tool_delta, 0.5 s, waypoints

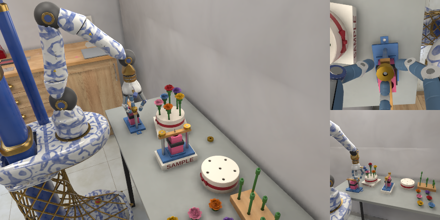R -181 603 994, 1 100 0, -98 1 20, 41, tips 0 -29 146, 24 14 146, -25 14 147. Base. Camera 735, -3 53 85, 100 5 0

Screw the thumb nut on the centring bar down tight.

R500500500500500474499t500500500i500500500m500500500
